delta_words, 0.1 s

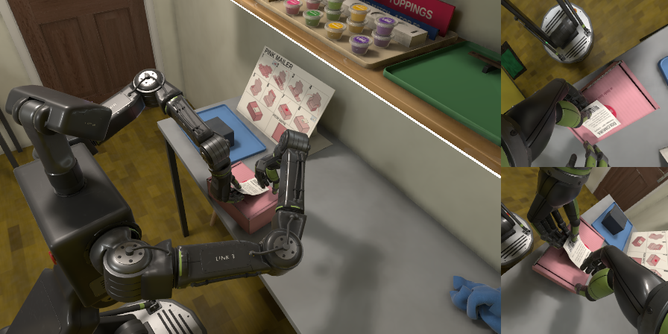R 59 843 814, 12 99 -12, -64 17 75, 30, tips 15 25 125, 21 69 125, 4 70 126, -12 70 122, -27 72 109. L -43 864 827, 60 67 44, 55 -74 38, 0, tips 16 -40 124, 21 -52 125, 4 -50 125, -13 -48 122, -28 -49 109. Base. Camera 1775, 0 68 73, 100 0 0

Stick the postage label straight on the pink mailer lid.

R left 23 down 8 away 27 tipaway 0t500500500i500500500m501500500l500500500 L right 0t499494498i499503499m500503499r500499500l500500500
